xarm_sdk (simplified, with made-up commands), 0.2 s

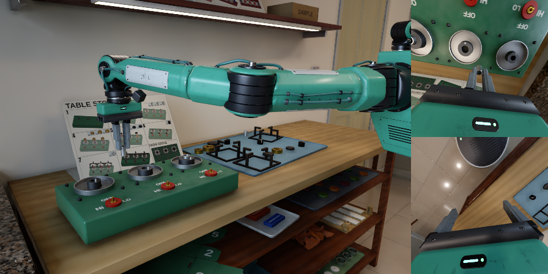R 341 -197 295, 0 0 -100, 28 96 0, 110. L 310 892 155, 0 -2 -100, -32 95 -1, 13. Base. Camera -522 961 381, 91 -35 -24, -36 -93 0
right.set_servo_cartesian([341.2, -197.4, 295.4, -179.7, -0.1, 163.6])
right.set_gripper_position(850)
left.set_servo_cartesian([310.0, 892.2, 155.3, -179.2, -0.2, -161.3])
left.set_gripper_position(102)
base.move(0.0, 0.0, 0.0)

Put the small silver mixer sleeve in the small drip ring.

right.set_servo_cartesian([341.2, -197.5, 295.4, -179.8, -0.1, 163.6])
left.set_servo_cartesian([277.4, 937.1, 153.7, -179.6, -0.3, -161.3])
left.set_gripper_position(0)
base.move(0.1, -0.1, 0.0)
